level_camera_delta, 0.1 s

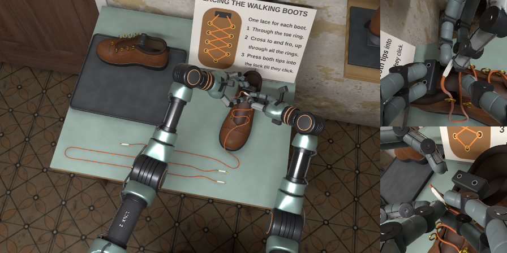R 218 1215 575, -64 50 59, 77 48 43, 0, tips 0 -7 146, 12 8 148, -12 3 146. L 185 1208 598, 79 61 7, -19 35 -92, 36, tips 0 27 145, 12 -26 147, -12 -26 147. Base. Camera 2144, 1 93 36, 100 -1 0

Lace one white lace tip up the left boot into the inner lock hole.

R500500500500500500500t500504499i500494498m500499499 L500500500500500500498t500498500i500502500m500502500 B500500500
